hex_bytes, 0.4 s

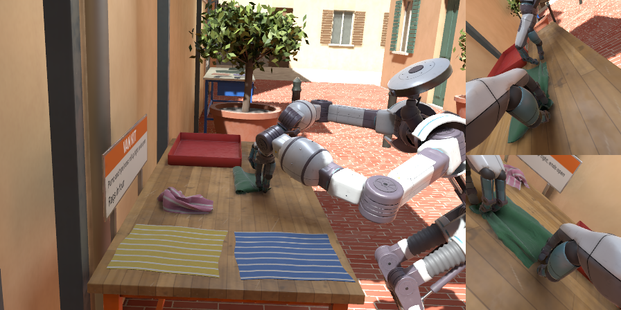R 155 583 2001, -4 100 0, -97 -4 -24, 12, tips 21 42 153, 30 75 155, 6 75 154. L 150 588 1758, -2 100 3, 17 3 -99, 18, tips 21 -40 153, 30 -78 155, 6 -77 155. Base. Camera 1459, 1 26 97, 100 -4 0

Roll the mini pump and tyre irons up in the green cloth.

7FE80A739800800800D087FF7C97FF8018327FF8008288007BA7FB61F8027FD738C247FF8117FE8017ED7FC7FF7D27FD800800800
